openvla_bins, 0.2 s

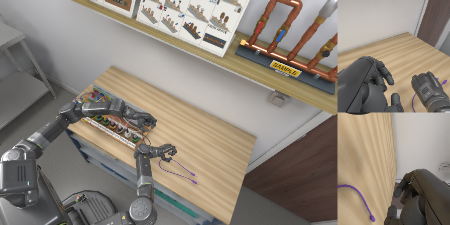R 28 263 1143, 61 68 40, 54 -73 41, 8, tips 17 31 106, 18 64 108, 7 43 74, -10 40 66, -22 39 59. L -101 98 1073, 35 87 34, -78 47 -41, 8, tips 18 -31 106, 18 -63 108, 6 -44 74, -10 -40 66, -21 -39 60. Base. Camera 2035, 10 -55 -83

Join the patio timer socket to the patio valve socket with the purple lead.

129 129 128 128 128 128 21 128 128 128 128 128 128 128 128 128 128 128 128 128 128 128 129 129 128 128 128 128 19 128 128 128 128 128 128 128 128 128 128 128 128 128 128 128 138 102 128
